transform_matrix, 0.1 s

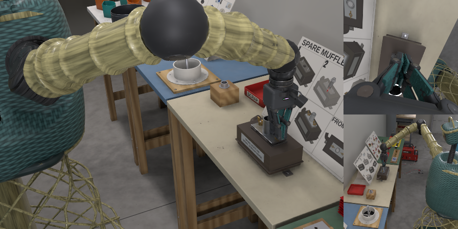R 669 -426 116, 0 0 -100, -100 4 0, 3. Base. Camera 44 -1319 812, 28 82 -50, 93 -37 -7
matrix: -0.042 -0.999 0.003 0.669 -0.999 0.042 -0.001 -0.426 0.000 -0.003 -1.000 0.116; gripper: 0.003
base: 0.000 0.000 0.000

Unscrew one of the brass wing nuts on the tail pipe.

matrix: 0.416 -0.909 0.003 0.669 -0.909 -0.416 0.002 -0.424 0.000 -0.003 -1.000 0.115; gripper: 0.000
